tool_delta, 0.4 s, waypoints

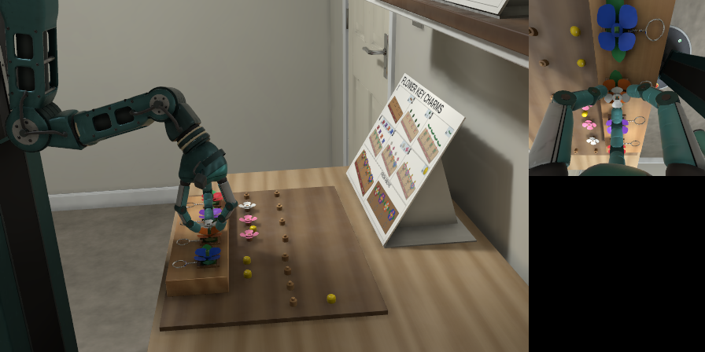R -136 507 1088, 1 100 0, -89 1 46, 35, tips 0 -25 152, 23 13 152, -23 13 152. Base. Camera 592, -2 36 93, 100 5 0

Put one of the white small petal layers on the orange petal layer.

R499499502498502494496t500501500i498499499m502499499
